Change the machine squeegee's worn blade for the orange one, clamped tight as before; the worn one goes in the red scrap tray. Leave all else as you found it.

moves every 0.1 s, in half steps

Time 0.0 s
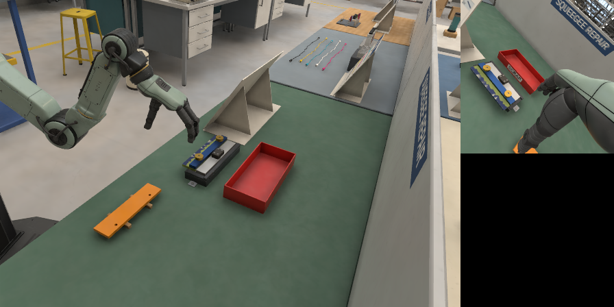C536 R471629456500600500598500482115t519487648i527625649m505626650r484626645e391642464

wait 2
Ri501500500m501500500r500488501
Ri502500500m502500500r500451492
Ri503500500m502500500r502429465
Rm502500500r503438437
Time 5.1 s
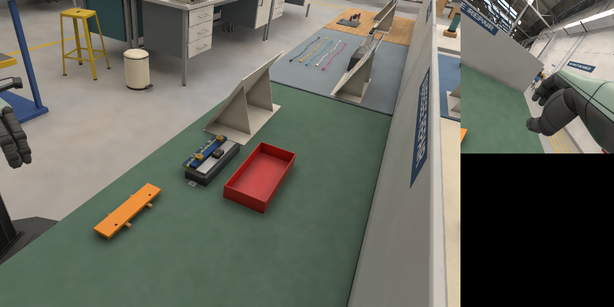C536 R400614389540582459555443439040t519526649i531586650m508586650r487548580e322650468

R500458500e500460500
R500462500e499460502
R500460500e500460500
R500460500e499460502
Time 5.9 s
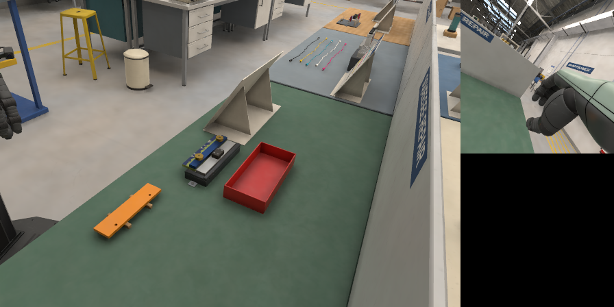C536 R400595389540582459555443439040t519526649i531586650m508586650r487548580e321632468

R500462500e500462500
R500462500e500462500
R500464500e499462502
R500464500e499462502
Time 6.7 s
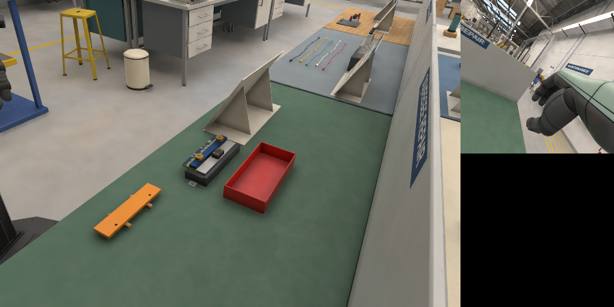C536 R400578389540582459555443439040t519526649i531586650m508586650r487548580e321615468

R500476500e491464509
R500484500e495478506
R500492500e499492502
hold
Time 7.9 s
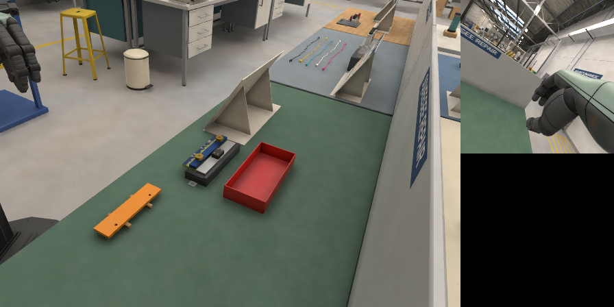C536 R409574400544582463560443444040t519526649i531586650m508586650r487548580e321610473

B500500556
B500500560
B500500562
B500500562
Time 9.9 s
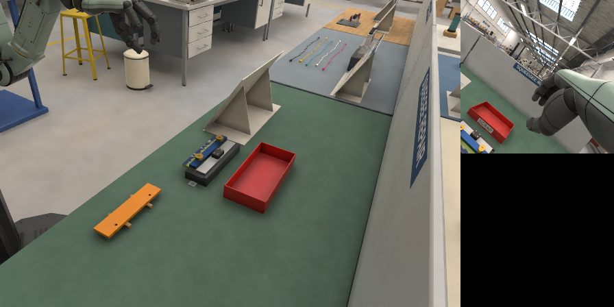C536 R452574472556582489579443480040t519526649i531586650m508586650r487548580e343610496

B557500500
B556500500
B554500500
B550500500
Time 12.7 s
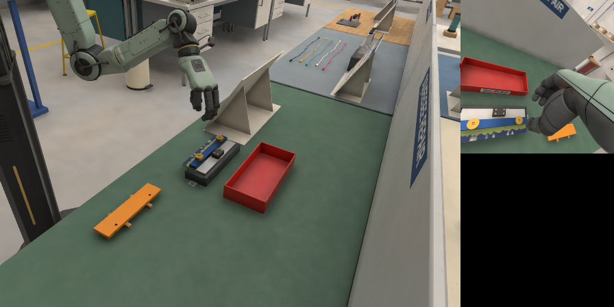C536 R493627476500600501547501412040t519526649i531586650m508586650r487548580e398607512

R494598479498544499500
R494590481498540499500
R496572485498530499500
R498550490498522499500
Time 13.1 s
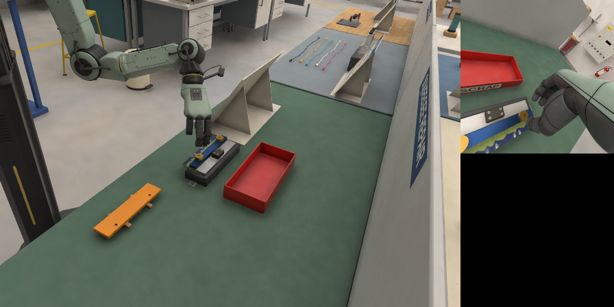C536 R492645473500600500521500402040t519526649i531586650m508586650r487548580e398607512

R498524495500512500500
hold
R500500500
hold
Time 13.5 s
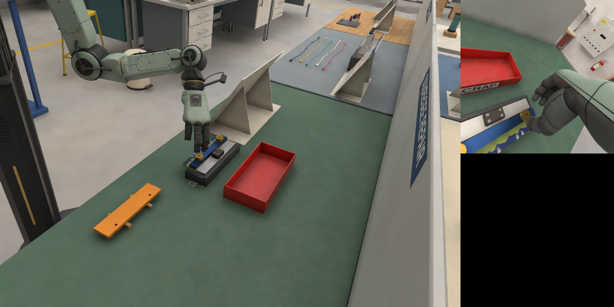C536 R491650471500600500514500401040t519526649i531586650m508586650r487548580e399607512

R500500500500502500500
R500504500500508500500
R502508501500518500500
R502512501500528500500
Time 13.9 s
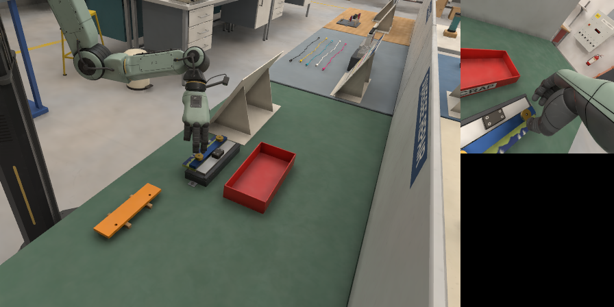C536 R492651471500600500503500400040t519526649i531586650m508586650r487548580e401606512

R502516501500538500500
R502524501500552500500
R503528499500562500500
R503528499500562500500
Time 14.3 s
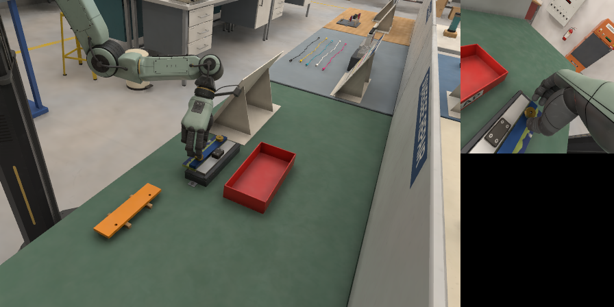C536 R492656472501600500468500405040t519526649i531586650m508586650r487548580e412603511

R501524498499556502500
R500518500499544502500
R500512500502530501500
R498508499502520501500
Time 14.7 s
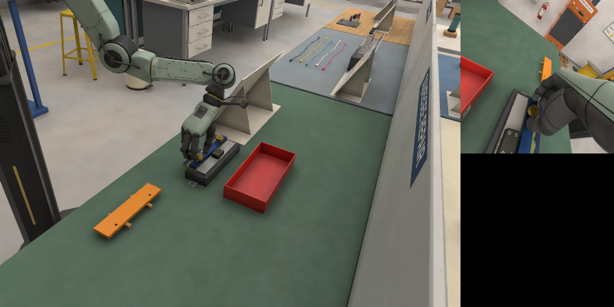C536 R492661471500600500438500422040t519526649i531586650m508586650r487548580e423597509

R498506499500512500500
R500506500500506500500
R501510503
R500510500
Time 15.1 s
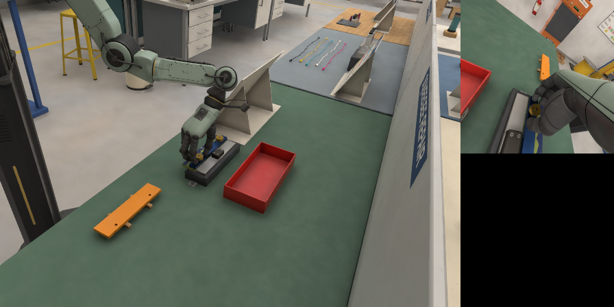C536 R492663472500600500433500426040t519527649i531586650m508586650r487548580e425596509

R500508500
hold
R500508500500500500500t501499500
hold
hold
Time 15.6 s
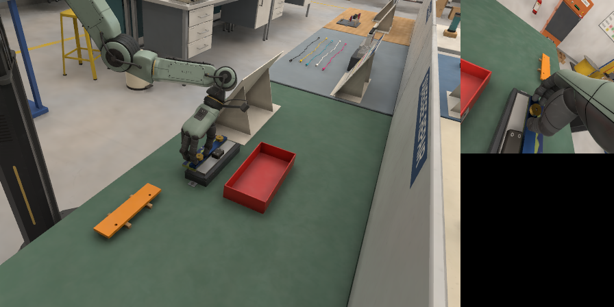C536 R492663471501600500433500426040t519527648i531585650m508586650r487548580e425596509

R497502501t501504500i500497500m500497500
R497496501499498502500i500496500m500496500
R498496499499496502500t500505500i500496500m500496500
Rt500504500i500496500m500496500
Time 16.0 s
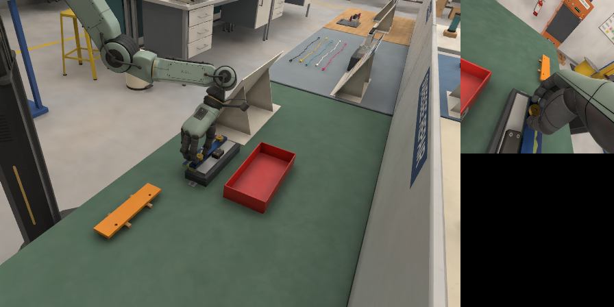C536 R492662471500600500434500425032t520531649i531582650m508582650r487548580e424596509

R500500500500498500500t500504500i500496500m500496500
Ri500496500m500496500
R500500500500498500500t500504500i500496500m500496500
R500500500500496500500t500504500i500496500m500496500
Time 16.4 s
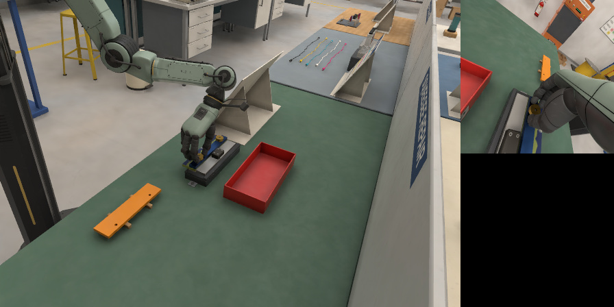C536 R492662471500600500435500424025t520534649i531577650m508578650r487548580e424597509

Rt500499500i500496500m500496500
R500498500500498500500i500496500m500496500
R500498500500496500500t500501500i499500500m501500500
R500500500500490500500t500506499i499499499m500499499r500500499
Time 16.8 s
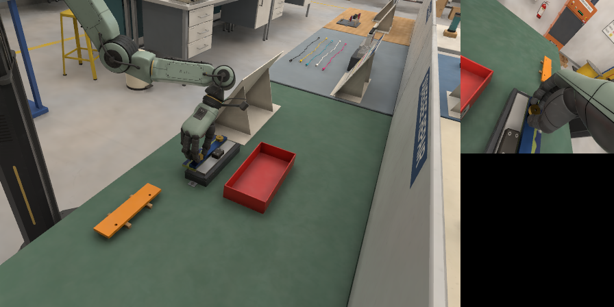C536 R492662471500600500438500422022t520533649i531575650m508575650r487548580e423597509

R499500502500478500500t500510498i499497499m500497498r500500496
R499500502500466500500t500511497i499495498m500495498
R500500500501444498500r500500496
R498500499501424498500r500500497
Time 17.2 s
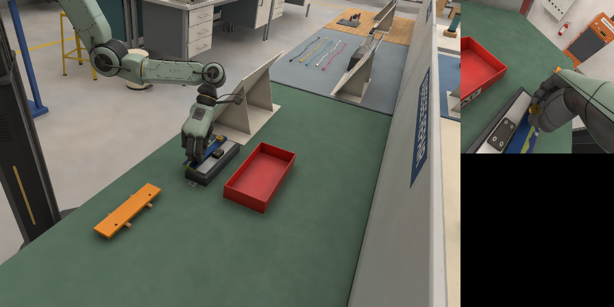C536 R492662471500600501469501405020t520536648i530574649m508575649r487548575e414601511

R498500499500418500500r500500497
R500500500498418499500i500495499r500500497
R500500500499422497500r500501497
R500500500499428497500
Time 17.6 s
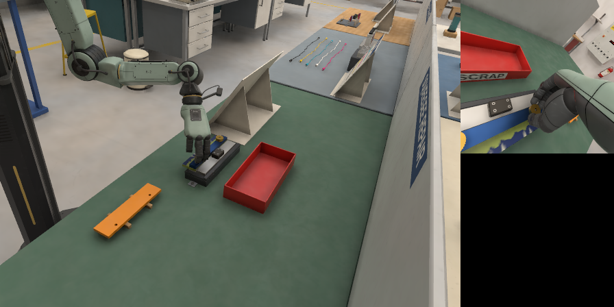C536 R492662472499600500530500405020t520536648i531574649m508575649r487549572e396608512

R498500499501432498500i499496499r500501497
R500500500501436498500
R500500500501440498500r500501497
R500500500501444498500
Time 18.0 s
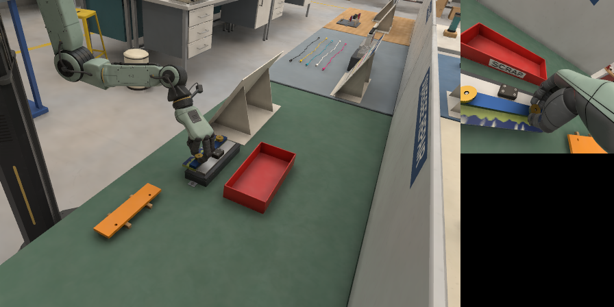C536 R492662472499600500571501430020t520536648i531574650m508575649r487550569e385609512

R500500500501446498500
R500500500501446498500r499502499
R500500500501448498500
R500500500501448498500
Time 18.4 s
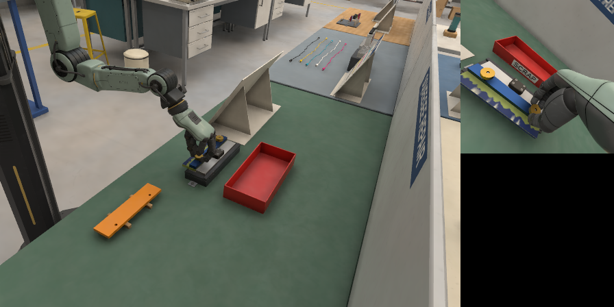C536 R492662472500600500593500464020t520536648i531574650m508575649r486552567e383610512

R500500500500446500500
R500500500500446500500
R501500498500446500500
R501500498502444501500
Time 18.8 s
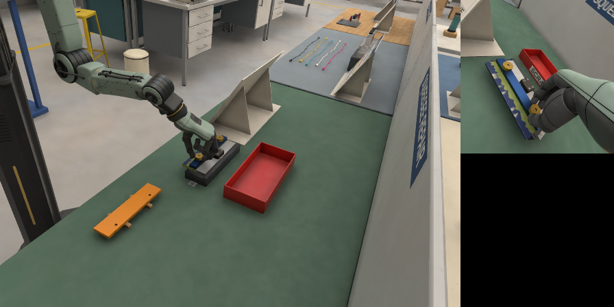C536 R492662472500600500600500506020t520536648i531574650m508575649r486552567e386609508

R500500500502438501500
R500500500500434500500
R501500498500430500500
R500500500501424503500
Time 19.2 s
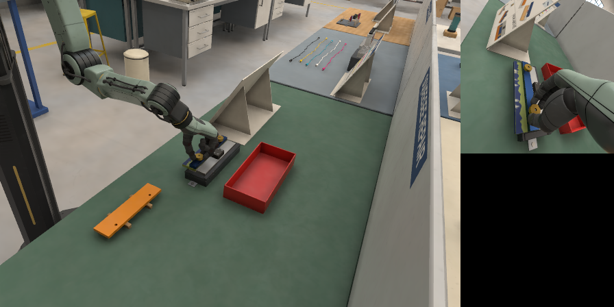C536 R492662471501600500583499555020t520536648i531574650m508574649r486552567e396606500

R502500501501420503500
R502500501501418503500
R500500500499414502500
R500500500499412502500
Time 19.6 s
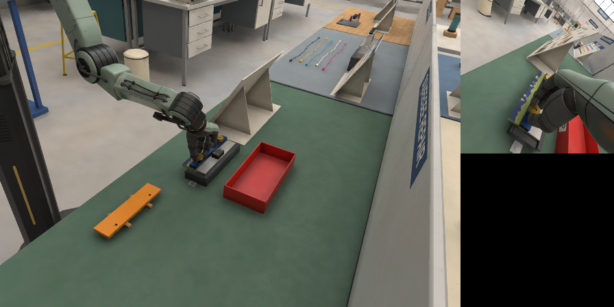C536 R492662471501600499533500594020t520536648i531574650m508574649r486552567e412599489

R502500501501412503500
R502500501500414504500
R500500500498414504500
R500500500499416502500
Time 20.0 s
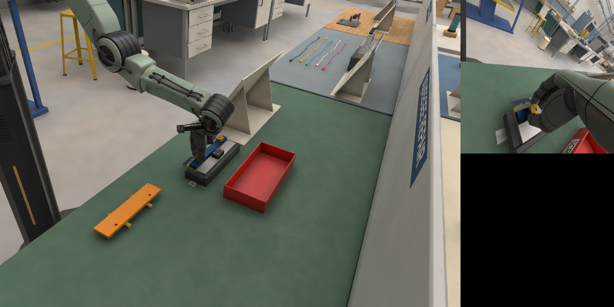C536 R492662471501600500475500597020t520536648i531574650m508574649r486552567e431586483

R502500501499416502500
R501500503496428503500
R499500502496450503500
R499500502499472502500
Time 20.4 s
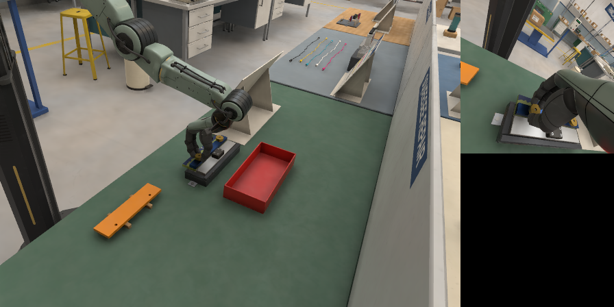C536 R492662471501600501428500570020t521536648i531575650m508574649r486552567e442577485

hold
R499500502496498503500
hold
Rt498509498i500496499m499497499
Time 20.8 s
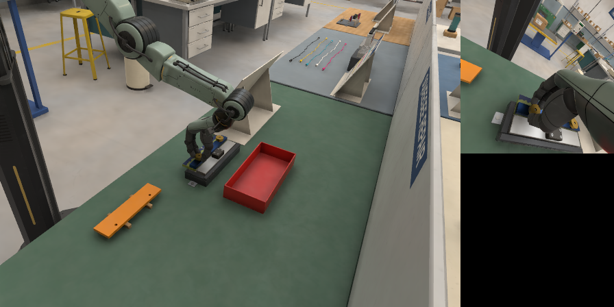C536 R492662471500600500427500568020t521536648i531575650m508574649r486552567e444576486

R500500500500502500500t499504499i500498499m500498499
R500500500500504500500t500499500i500501500m501500500
R499500502500514500500m501501500
R499500502500528500500t500499500m500501500
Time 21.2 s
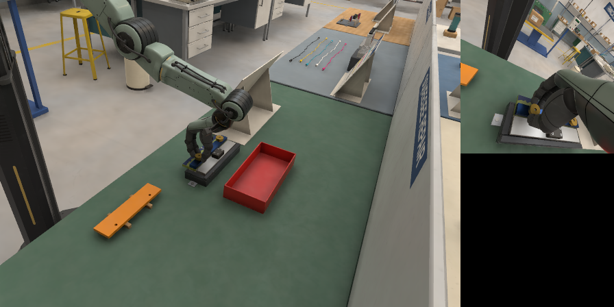C536 R492662472500600500431500572022t521534648i531576650m509575650r486552567e443576485

R498500499500550500500i500501500m499501500
R499500497500572500500t500499500i500502500m500502500
R498502499500582500500t500498500i500503500m500503500
R498500499500586500500t500497500
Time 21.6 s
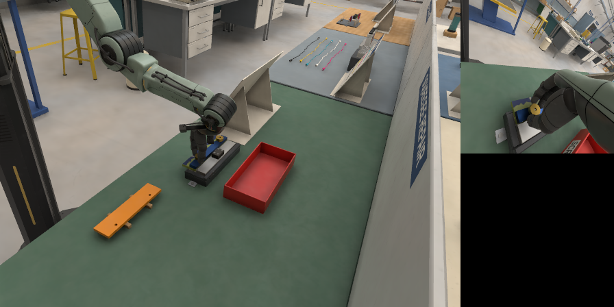C536 R492662471499600500482500598026t520532649i531578650m509578649r486552567e432585483

R497500501501588498500t500499500i500503500m500503500r500498503
R497502501499588497500r501497507
R498502499501588498500r501497508
R500500500501588498500t499500500r500498508
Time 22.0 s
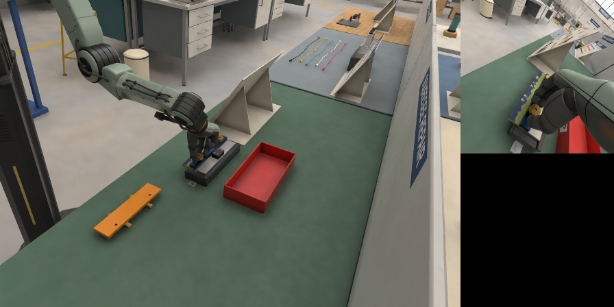C536 R492662471499600500548500588029t520532648i531580650m509580650r487549574e413598489

R500500500498588499500m500501500r500499506
R499500502498584499500r500500504
R499500502499578497500
R500502500499574497500
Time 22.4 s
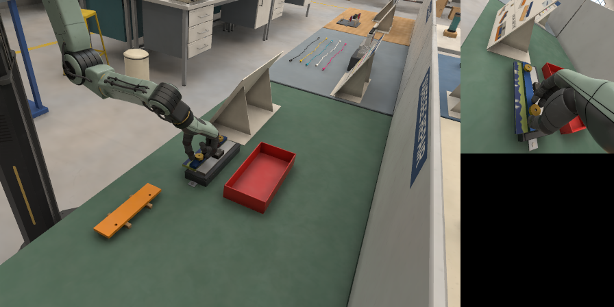C536 R492662472499600500590501543030t519531649i531580650m509581650r487548579e397606500

R500502500498570499500
R500500500498566499500
R500500500498562499500
R500500500498558499500
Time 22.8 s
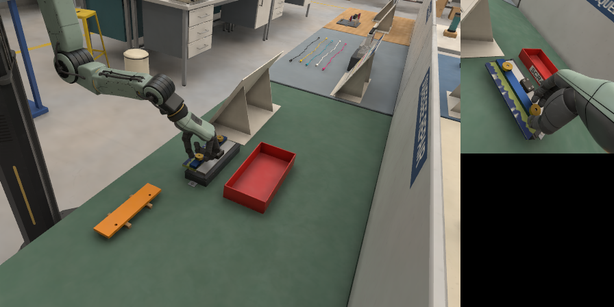C536 R492662472499600501600501494030t519531649i531580650m509581650r487548579e387609508

R500500500498556499500
R500500500498554499500
R500500500498552499500
R501500498498552499500
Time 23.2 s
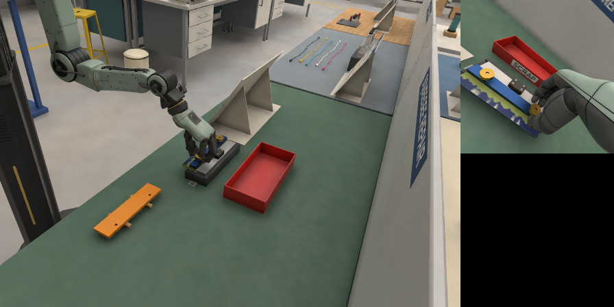C536 R492662472500600501591501458030t519531649i531580650m509581650r487548579e383610512

R501500498497552501500
R500500500497554501500
R500500500498556499500
R502500501500558500500
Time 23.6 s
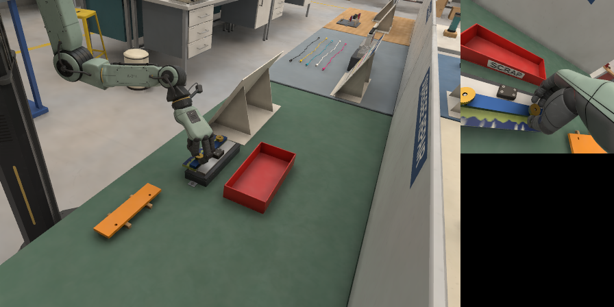C536 R492662471501600500561500421030t519531649i531580650m509581650r487548579e385610513

R502500501499560502500
R500500500499564502500
R500500500499570502500
R502500501501576503500
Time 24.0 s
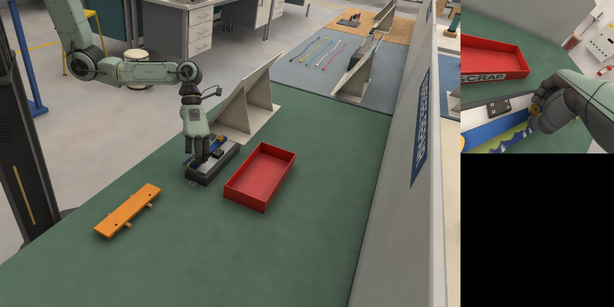C536 R491662471501600500521500402030t519531649i531580650m509581650r487548579e395608512

R502500501501580503500
R502500501501584503500
R500500500501584503500
R500498500501576503500
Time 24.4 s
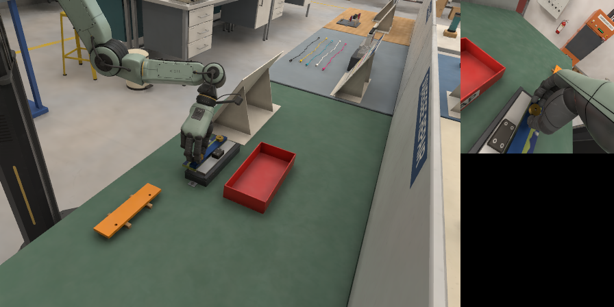C536 R492662471501600499452500412030t519531649i531580650m509581650r487548579e414601511

R500498500501558503500
R500498500501536503500
R500498500502516501500
hold
